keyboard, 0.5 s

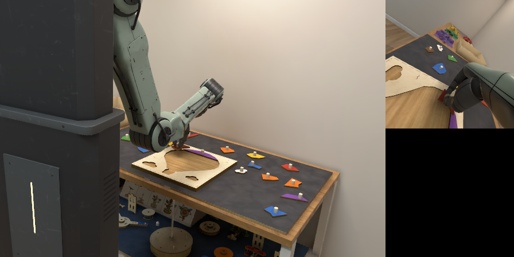R -18 514 1343, -1 100 1, -75 -1 66, 0, tips 19 43 148, 21 70 150, 9 53 78, -13 51 69. Base. Camera 579, 2 32 95, 100 -8 0

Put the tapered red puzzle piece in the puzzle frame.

> a1 f17 w1
